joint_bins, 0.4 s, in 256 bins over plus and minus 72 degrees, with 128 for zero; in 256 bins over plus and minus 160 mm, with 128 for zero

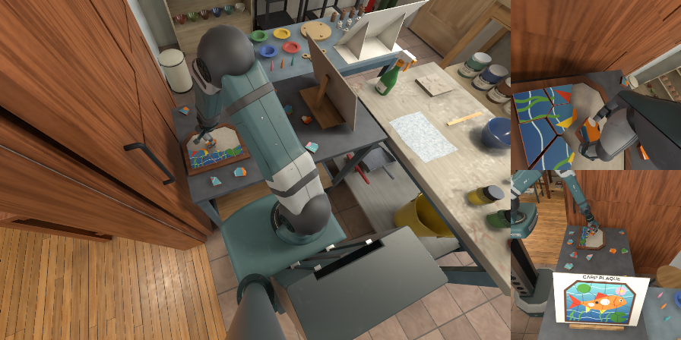R joints -15 44 112 0 -9, 546 138 54, -19 -14 -97, 90 36 -23, 26, tips 15 17 124, 15 74 125, 6 43 69. Torso joints 727. Base. Camera -4 149 817, 40 -17 -90, -40 -92 0

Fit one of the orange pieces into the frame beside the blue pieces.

127 128 129 128 128 31 128 128 128 128 128 128 128 128 128 128 128 128 128
